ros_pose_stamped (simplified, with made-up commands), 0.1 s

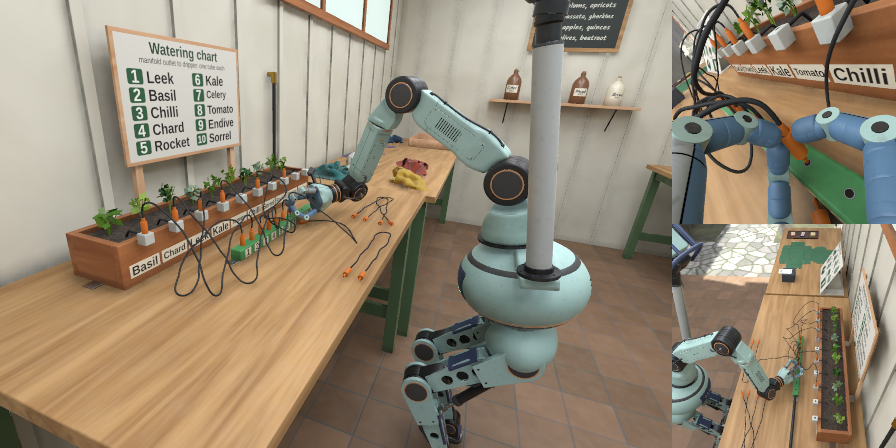R 572 114 67, 57 81 -13, 34 -38 -86, 7, tips 0 -10 130, 13 8 133, -9 0 131. Base. Camera 59 1074 418, 32 -88 -35, -93 -36 6
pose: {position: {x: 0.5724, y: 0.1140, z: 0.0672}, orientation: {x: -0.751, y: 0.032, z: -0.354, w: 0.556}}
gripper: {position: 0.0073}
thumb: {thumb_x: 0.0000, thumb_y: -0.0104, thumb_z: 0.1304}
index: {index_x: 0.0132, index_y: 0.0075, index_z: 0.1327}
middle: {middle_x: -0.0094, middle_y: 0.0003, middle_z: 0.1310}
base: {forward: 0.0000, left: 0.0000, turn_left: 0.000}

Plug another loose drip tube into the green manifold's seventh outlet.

pose: {position: {x: 0.5729, y: 0.1168, z: 0.0631}, orientation: {x: -0.751, y: 0.033, z: -0.354, w: 0.556}}
gripper: {position: 0.0000}
thumb: {thumb_x: 0.0000, thumb_y: -0.0081, thumb_z: 0.1292}
index: {index_x: 0.0035, index_y: 0.0000, index_z: 0.1261}
middle: {middle_x: -0.0014, middle_y: 0.0021, middle_z: 0.1268}
